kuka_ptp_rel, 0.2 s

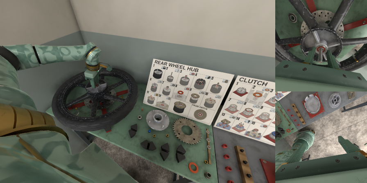R joints 27 133 -18 112 159 -97 33, 313 -476 381, 1 0 -100, 0 -100 0, 110. L joints 121 83 -127 100 -130 102 -80, 385 542 148, -9 18 -98, -90 -43 0, 38. Torso joints 331. Base. Head 35 45. Camera 135 47 570, 58 41 -71, 57 -82 0

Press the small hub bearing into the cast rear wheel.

R: PTP_REL {A1 0.09, A2 0.06, A3 -0.01, A4 0.09, A5 0.03, A6 0.01, A7 0.03}
L: GRIP(45.5)
